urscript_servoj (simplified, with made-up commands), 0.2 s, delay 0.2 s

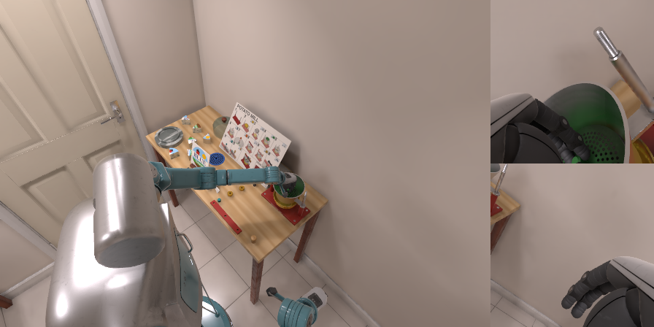R joints 42 39 -41 120 40 -86 35, 458 -164 290, -2 2 -100, 95 32 -2, 40, tips 16 20 124, 24 75 125, 7 75 125. L joints 41 25 -30 57 11 -55 43, 614 370 123, 4 2 -100, -90 -43 -5, 4, tips 15 -37 124, 24 -54 125, 7 -57 125. Torso joints 453. Base. Camera 211 -335 1211, 17 64 -75, 97 -25 0
right: servoj([0.7294, 0.6822, -0.7138, 2.0888, 0.7017, -1.4983, 0.6048])
right: rq_move(148)
right: set_thumb([0.016, 0.020, 0.124])
right: set_index([0.024, 0.075, 0.125])
right: set_middle([0.007, 0.075, 0.125])
left: servoj([0.7196, 0.4432, -0.5213, 0.9990, 0.1888, -0.9599, 0.7560])
left: rq_move(245)
left: set_thumb([0.015, -0.037, 0.124])
left: set_index([0.024, -0.054, 0.125])
left: set_middle([0.007, -0.057, 0.125])
set_torso([0.453])
set_base([0.000, 0.000, 0.0000])

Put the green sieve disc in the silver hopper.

right: set_index([0.024, 0.074, 0.125])
left: servoj([0.7189, 0.4301, -0.5238, 0.9580, 0.1788, -0.9239, 0.7589])
left: rq_move(255)
left: set_thumb([0.016, -0.043, 0.122])
left: set_index([0.023, -0.051, 0.124])
left: set_middle([0.007, -0.054, 0.124])
